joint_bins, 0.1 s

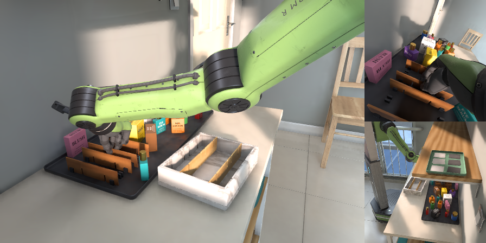R joints 15 45 57 -85 119, 375 -672 823, 14 -23 -96, -66 -74 8, 0, tips 15 41 124, 24 55 125, 6 55 125, -10 42 57. Torso joints 742. Base. Camera 365 -11 1189, -25 -87 -41, -96 28 -1

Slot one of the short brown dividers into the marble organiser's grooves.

128 128 128 129 128 0 128 128 128 128 128 128 128 128 128 128 128 128 136 128 128 128
